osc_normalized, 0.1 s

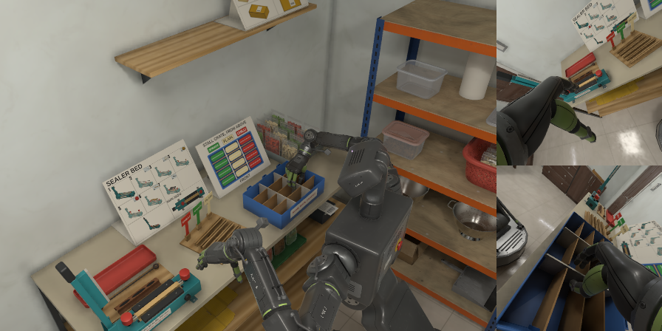R 490 -389 78, 1 12 -99, 13 98 12, 33, tips 15 23 124, 24 71 125, 7 71 125, -10 40 65, -22 40 59. L 308 359 344, 0 0 -100, -100 0 0, 96, tips 15 12 123, 21 -106 124, 4 -106 125, -13 -107 122, -28 -104 102. Base. Camera -273 989 1361, 48 -64 -60, -81 -58 -4

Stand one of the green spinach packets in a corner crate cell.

[0.002, -0.007, 0.081, 0.001, 0.001, -0.034, 0.31, 0.000, 0.000, 0.000, 0.000, 0.000, 0.000, 0.000, 0.000, 0.000, 0.000, 0.000, 0.000, 0.000, 0.000, 0.000, 0.001, -0.002, 0.000, 0.000, 0.000, 0.000, -1.00, 0.000, 0.000, 0.000, 0.000, 0.000, 0.000, 0.000, 0.000, 0.000, 0.000, 0.000, 0.000, 0.000, 0.000, 0.000, 0.000, 0.000, 0.000]
